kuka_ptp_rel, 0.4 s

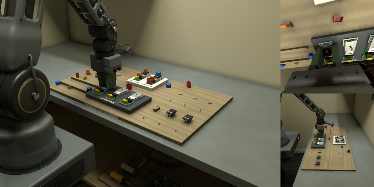R joints -10 15 124 0 41 13, 420 65 51, 1 0 -100, -4 -100 0, 26. Torso joints 462. Base. Camera -215 -549 426, 72 54 -43, 59 -81 -2

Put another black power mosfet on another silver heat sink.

PTP_REL {A1 0.73, A2 -2.66, A3 -0.82, A4 0.03, A5 3.52, A6 -0.76}
